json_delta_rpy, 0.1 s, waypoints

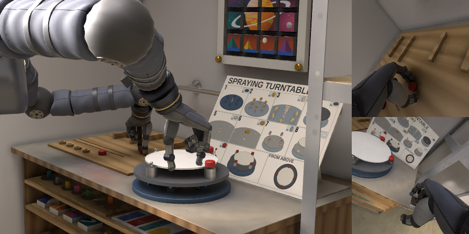R 429 -215 151, 0 0 -100, 97 25 0, 36, tips 15 12 124, 15 81 125, 6 43 75, -10 40 66, -22 39 59. L 533 410 23, 0 0 -100, -17 -98 0, 36, tips 15 -22 124, 24 -73 126, 6 -73 125, -10 -40 66, -21 -39 60. Base. Camera 5 -1280 461, 35 92 -18, 94 -35 1

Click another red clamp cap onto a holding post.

{"right": {"position": {"x": 0.2, "y": 0.0, "z": -0.2}, "rotation": {"roll": 0.4, "pitch": 0.0, "yaw": -0.4}, "thumb": {"thumb_x": 0.1, "thumb_y": 0.4, "thumb_z": 0.0}, "index": {"index_x": 0.0, "index_y": 0.2, "index_z": 0.0}, "middle": {"middle_x": 0.0, "middle_y": 0.0, "middle_z": 0.1}, "ring": {"ring_x": 0.0, "ring_y": 0.0, "ring_z": 0.3}, "little": {"little_x": 0.6, "little_y": -0.6, "little_z": 0.2}}, "left": {"position": {"x": -0.1, "y": -0.2, "z": 0.3}, "rotation": {"roll": -0.1, "pitch": 0.2, "yaw": -0.2}, "grip": 0.27, "thumb": {"thumb_x": -0.1, "thumb_y": -3.9, "thumb_z": -0.2}, "index": {"index_x": 0.0, "index_y": 6.0, "index_z": 0.0}, "middle": {"middle_x": 0.0, "middle_y": 5.0, "middle_z": 0.0}, "ring": {"ring_x": 0.0, "ring_y": -0.1, "ring_z": 0.4}, "little": {"little_x": 0.4, "little_y": -0.1, "little_z": -0.2}}}
